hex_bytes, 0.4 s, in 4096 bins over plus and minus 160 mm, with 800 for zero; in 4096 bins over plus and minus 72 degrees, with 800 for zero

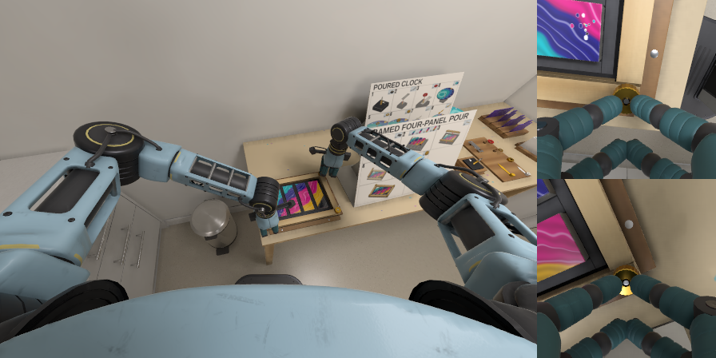R 237 602 419, 0 100 0, 19 0 98, 5, tips 18 -11 129, 19 10 129, -19 5 128, -19 -6 128. L -8 602 199, 1 100 0, 32 0 -95, 5, tips 19 10 129, 19 -11 129, -19 -5 128, -19 6 128. Base. Head 0 57. Camera 648, 0 84 54, 100 0 0

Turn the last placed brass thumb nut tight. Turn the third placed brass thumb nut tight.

81E7A08017FD803AA8FFF7FF8287E68007C17CD8007C97D78008377D780A7B28007FD7FDA35FFF800800800800800800800800800800800800800800800800800
